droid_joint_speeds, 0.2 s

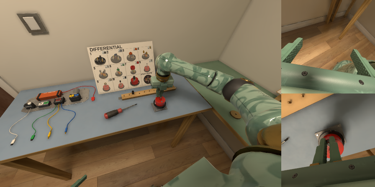R joints 62 54 -53 100 111 -121 -81, 498 -328 880, 1 1 -100, -34 -94 -1, 8. L joints -16 44 -32 113 82 -19 126, 290 134 698, 45 -73 -52, -82 -57 9, 110. Torso joints 286. Base. Camera 160 -37 1324, 63 -32 -71, -45 -89 0

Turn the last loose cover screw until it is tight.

[0.20, 0.10, -0.29, -0.02, 0.04, 0.20, 2.13, 0.95, 0.00, 0.00, 0.00, 0.00, 0.00, 0.00, 0.00, 0.00, 0.000, 0.000, 0.000, 0.00]
